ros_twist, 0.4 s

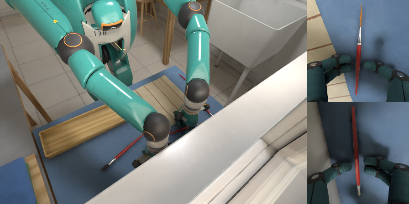R 642 -99 2, 15 1 -99, -99 -4 -15, 23, tips 0 -21 129, 12 19 130, -12 19 130. L 572 75 -1, 0 1 -100, 97 -24 0, 23, tips 0 20 129, 12 -19 131, -12 -19 130. Base. Camera 775 -249 615, -49 38 -78, 57 82 5

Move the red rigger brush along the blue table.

right_twist: {linear: {x: -0.001, y: 0.001, z: -0.002}, angular: {x: 0.00, y: 0.00, z: 0.00}}
right_gripper: {position: 0.014}
right_thumb: {thumb_x: 0.000, thumb_y: 0.012, thumb_z: 0.001}
right_index: {index_x: 0.000, index_y: -0.011, index_z: 0.001}
right_middle: {middle_x: 0.000, middle_y: -0.011, middle_z: 0.001}
left_twist: {linear: {x: -0.001, y: 0.000, z: 0.003}, angular: {x: 0.00, y: 0.00, z: 0.00}}
left_gripper: {position: 0.013}
left_thumb: {thumb_x: 0.000, thumb_y: -0.014, thumb_z: -0.002}
left_index: {index_x: 0.000, index_y: 0.014, index_z: 0.000}
left_middle: {middle_x: 0.000, middle_y: 0.014, middle_z: 0.000}
cmd_vel: {linear: {x: 0.000, y: 0.000}, angular: {z: 0.000}}
